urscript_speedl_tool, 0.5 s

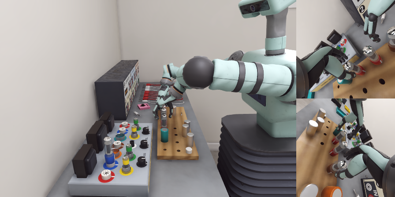R 70 394 935, 0 100 0, -54 0 -84, 52, tips 13 7 105, 18 71 105, 3 72 106. L 61 386 798, 0 100 0, 100 0 4, 46, tips 13 -10 104, 18 -68 106, 3 -68 105. Base. Camera 494, -1 35 94, 100 3 0

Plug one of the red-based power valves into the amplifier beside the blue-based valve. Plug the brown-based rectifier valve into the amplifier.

speedl(in_tool([-0.001, -0.001, 0.034, 0.00, 0.01, 0.00]), a=5) # right
rq_move(91) # right
set_thumb([0.000, 0.000, 0.000]) # right
set_index([0.000, 0.000, 0.000]) # right
set_middle([0.000, 0.000, 0.000]) # right
speedl(in_tool([-0.001, 0.001, 0.035, 0.00, 0.00, 0.00]), a=5) # left
rq_move(109) # left
set_thumb([0.000, 0.000, 0.000]) # left
set_index([0.000, 0.000, 0.000]) # left
set_middle([0.000, 0.000, 0.000]) # left
set_base([0.000, 0.000, 0.000])
